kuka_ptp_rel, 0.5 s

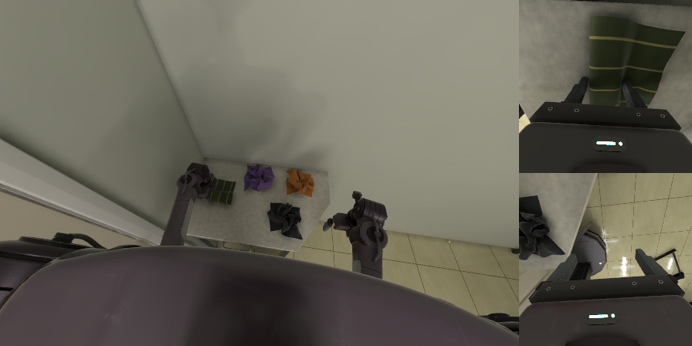R joints -19 -3 10 113 3 -94 -13, 345 -277 905, 0 0 -100, 0 -100 0, 110. L joints 3 4 12 77 -17 -80 92, 454 306 817, 0 0 -100, 100 -4 0, 65. Torso joints 900. Base. Head 9 57. Camera 123 11 1598, 53 8 -84, 15 -99 0

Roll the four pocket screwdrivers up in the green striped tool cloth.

L: PTP_REL {A1 0.22, A2 0.03, A3 -0.01, A4 -0.33, A5 0.05, A6 0.03, A7 -0.06}
L: GRIP(55.6)
